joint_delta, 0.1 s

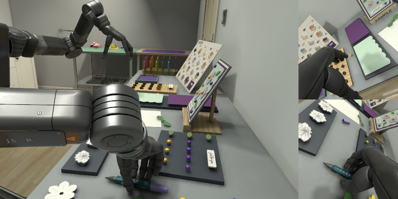R joints 95 43 -90 60 125 -68 -68, 616 -249 16, 0 4 -100, 23 97 4, 25, tips 15 27 125, 22 68 126, 4 67 125, -13 67 121, -28 69 109. L joints 71 69 -27 119 73 -98 37, 461 347 189, 0 0 -100, -100 0 0, 96, tips 15 12 123, 21 -106 124, 4 -106 125, -13 -107 122, -28 -104 102. Torso joints 180. Base. Camera 664 -625 325, -5 95 -32, 100 6 3

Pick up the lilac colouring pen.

R494462509416530433490499t500500500i499498499m500500500r500500500l500499500 L500501500500500500500500 B500500500
